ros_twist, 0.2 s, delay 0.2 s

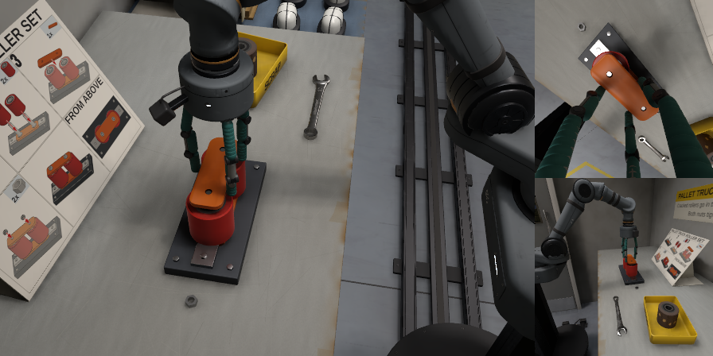R 575 7 125, 0 0 -100, 100 -1 0, 73. Base. Camera 408 599 757, 11 -67 -73, -99 -17 1

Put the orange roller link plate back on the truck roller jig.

twist: {linear: {x: 0.002, y: -0.002, z: -0.037}, angular: {x: 0.00, y: 0.00, z: 0.00}}
gripper: {position: 0.062}
cmd_vel: {linear: {x: 0.000, y: 0.000}, angular: {z: 0.00}}
